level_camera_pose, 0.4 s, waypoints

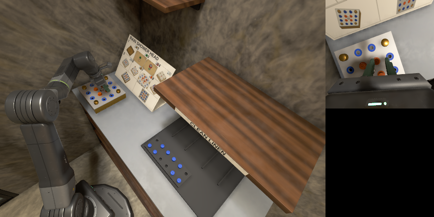R -267 717 676, 26 96 13, 46 0 -89, 30. Base. Camera 803, 8 79 60, 100 -10 0
R433679419526596513546500411030 B500500500

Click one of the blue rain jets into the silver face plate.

R463679390522596514553500415030
